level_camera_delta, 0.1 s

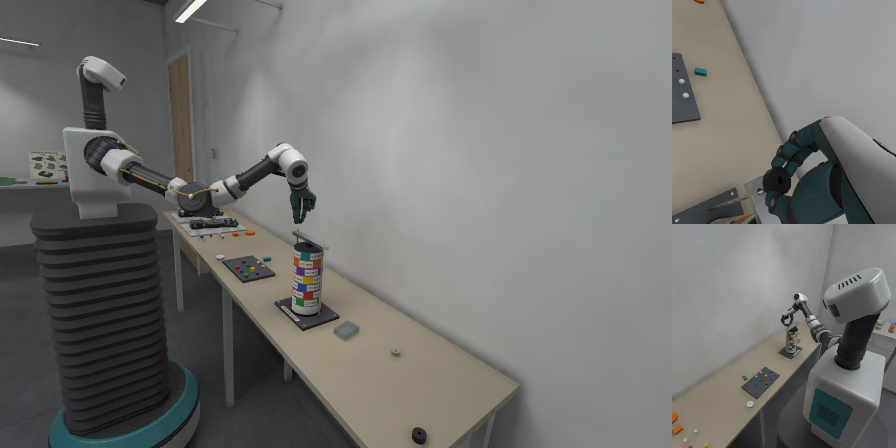R -112 286 1100, 0 100 0, 23 0 97, 21, tips 15 28 124, 24 64 125, 6 64 125, -10 43 56, -22 42 51. Base. Camera 609, 2 26 97, 100 -7 0

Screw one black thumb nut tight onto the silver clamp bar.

R502512496499500500485t502522493i498489496m500489496r500499500l500500500 B500500500
